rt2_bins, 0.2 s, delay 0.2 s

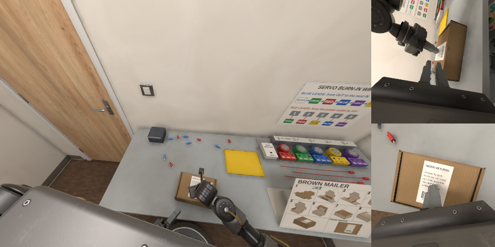R 362 17 897, 34 17 -93, 46 -89 0, 0. L 227 85 929, 88 -46 -12, -13 2 -99, 12. Base. Camera 128 22 1639, 68 18 -71, 26 -97 0

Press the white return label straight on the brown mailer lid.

0 126 127 118 128 128 128 255 128 128 128 128 128 128 227 128 128 128
